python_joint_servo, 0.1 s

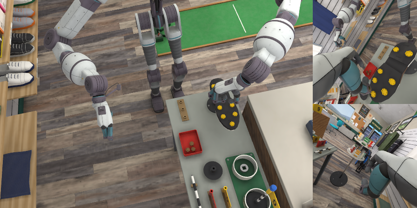R joints 15 53 -9 118 19 -56 39, 664 -414 992, 37 -7 -93, 93 -7 37, 13, tips 24 35 134, 26 82 136, 9 54 93. L joints 89 49 -85 97 109 -61 -79, 674 139 1029, 27 -5 -96, 38 92 6, 23, tips 24 -28 133, 25 -88 135, 9 -55 93. Torso joints 548. Base. Camera 1260 -234 2255, -48 5 -88, 25 97 -8
right.servo_j([0.268, 0.924, -0.151, 2.060, 0.338, -0.970, 0.684])
right.gripper.move(0.013)
right.move_thumb(0.024, 0.035, 0.134)
right.move_index(0.026, 0.082, 0.136)
right.move_middle(0.009, 0.054, 0.093)
left.servo_j([1.547, 0.854, -1.480, 1.686, 1.902, -1.073, -1.374])
left.gripper.move(0.023)
left.move_thumb(0.024, -0.028, 0.133)
left.move_index(0.025, -0.088, 0.135)
left.move_middle(0.009, -0.055, 0.093)
torso.move(0.548)
base.move(0.000, 0.000, 0.000)

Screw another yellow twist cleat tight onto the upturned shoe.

right.servo_j([0.272, 0.924, -0.152, 2.060, 0.337, -0.974, 0.684])
right.move_index(0.025, 0.081, 0.136)
right.move_middle(0.009, 0.054, 0.092)
left.servo_j([1.543, 0.984, -1.481, 1.871, 1.752, -0.796, -0.984])
left.move_middle(0.008, -0.055, 0.093)
